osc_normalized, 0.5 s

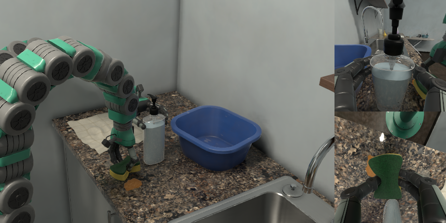R 468 -122 970, 1 1 -100, -24 97 1, 26, tips 0 -23 145, 12 20 146, -12 19 146. L 618 -86 1070, -3 -98 -18, -100 3 -1, 74, tips 0 49 146, 12 -42 146, -12 -42 146. Camera -149 -1174 1817, 53 71 -47, 81 -59 3

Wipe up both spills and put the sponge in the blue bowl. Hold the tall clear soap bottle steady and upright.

[-0.014, -0.102, -0.003, 0.000, 0.000, 0.000, 0.83, 0.000, 0.000, 0.000, 0.000, 0.000, 0.000, 0.000, 0.000, 0.000, 0.000, 0.000, 0.000, 0.000, 0.000, 0.000, 0.07, 0.000, 0.000, 0.000, 0.000, 0.000, 0.000, 0.000, 0.000, 0.000]
